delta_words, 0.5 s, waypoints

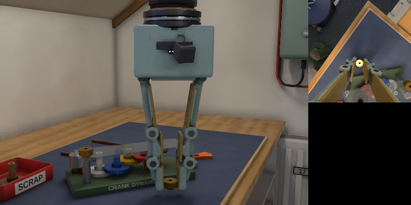R 27 207 543, 0 100 0, -100 0 -5, 23. Camera 259, 0 16 99, 100 0 0

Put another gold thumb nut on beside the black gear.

R right 7 up 46 away 28 ccw 37 close 9
